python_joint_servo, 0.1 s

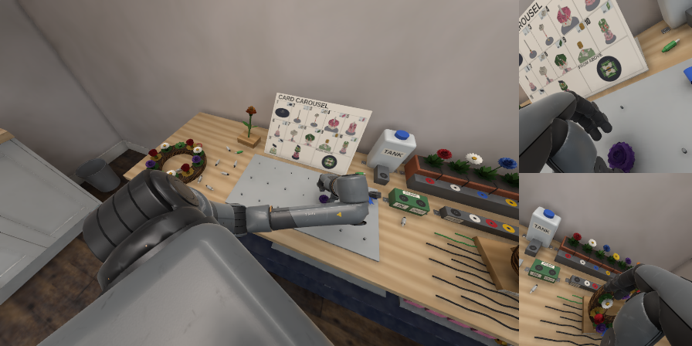R joints 30 79 2 127 74 -93 43, 520 -312 419, 0 0 -100, 100 0 0, 96, tips 17 -13 122, 29 106 123, 6 107 125, -18 107 121. L joints 20 13 -38 96 -15 -100 82, 561 132 70, 0 1 -100, -71 -70 0, 48, tips 17 -15 123, 26 -79 125, 6 -79 125, -13 -40 67. Torso joints 718. Base. Head 45 50. Camera 105 54 649, 46 46 -76, 71 -71 0
right.servo_j([0.515, 1.376, 0.028, 2.209, 1.296, -1.622, 0.756])
right.gripper.move(0.096)
right.move_thumb(0.017, -0.013, 0.122)
right.move_index(0.029, 0.106, 0.123)
right.move_middle(0.006, 0.107, 0.125)
right.move_ring(-0.018, 0.107, 0.121)
left.servo_j([0.357, 0.228, -0.660, 1.669, -0.254, -1.746, 1.438])
left.gripper.move(0.048)
left.move_thumb(0.017, -0.015, 0.123)
left.move_index(0.026, -0.079, 0.125)
left.move_middle(0.006, -0.079, 0.125)
left.move_ring(-0.013, -0.040, 0.067)
torso.move(0.718)
base.move(0.000, 0.000, 0.000)
head.move(0.785, 0.871)

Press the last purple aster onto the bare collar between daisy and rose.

right.servo_j([0.514, 1.376, 0.029, 2.208, 1.296, -1.622, 0.755])
left.servo_j([0.352, 0.226, -0.663, 1.656, -0.256, -1.728, 1.447])
left.move_ring(-0.013, -0.040, 0.066)
head.move(0.784, 0.871)
